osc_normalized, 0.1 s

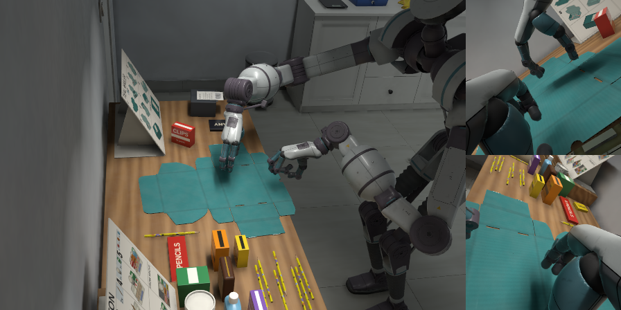R 770 -58 76, 0 1 -100, 49 87 0, 85, tips 21 5 154, 30 110 155, 6 111 155. L 605 33 47, 31 1 -95, -95 8 -30, 24, tips 24 -28 133, 25 -88 135, 8 -55 93. Base. Camera 1208 1431 1147, -23 -79 -56, -97 24 7

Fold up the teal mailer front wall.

[0.019, 0.009, -0.031, 0.004, -0.001, 0.041, -0.45, 0.000, 0.000, 0.000, 0.000, 0.000, 0.000, 0.000, 0.000, 0.000, 0.001, 0.000, -0.012, 0.000, 0.000, 0.000, 0.60, 0.000, 0.000, 0.000, 0.000, 0.000, 0.000, 0.000, 0.000, 0.000, 0.000, 0.000, 0.000]
